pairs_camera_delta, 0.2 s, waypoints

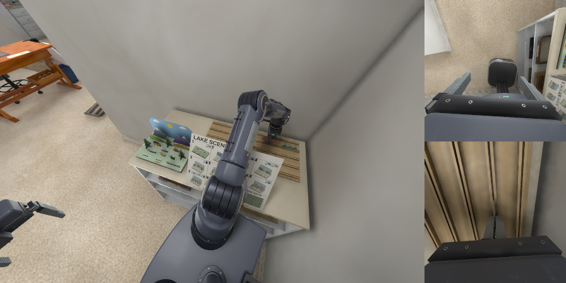R 365 -15 923, 0 62 79, 33 -74 58, 2. L -461 243 364, 0 62 78, 53 -66 53, 110. Base. Head -58 52. Camera 1589, 0 -62 -79

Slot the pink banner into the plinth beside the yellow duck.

R: position x=-50 y=-25 z=-31 rotation rx=-0.2 ry=+0.3 rz=+0.3 grip=-2 | L: position x=+0 y=+0 z=+0 rotation rx=+0.1 ry=+0.0 rz=+0.0 | base forward=+0 left=+0 turn_left=+0.0 | head pan=+0.3 tilt=+0.0
